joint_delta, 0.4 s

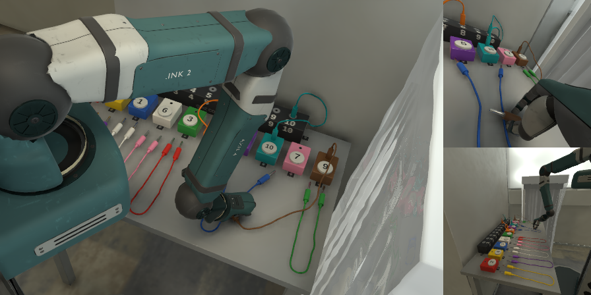R joints 5 91 110 -64 22, 441 -4 736, 14 21 -97, 93 -37 5, 5, tips 13 32 124, 16 60 125, 6 44 68. Torso joints 832. Base. Camera -12 -411 1653, 46 48 -75, 79 -60 9

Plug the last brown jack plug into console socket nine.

R512562481387701498t501501499i500499500m500499503
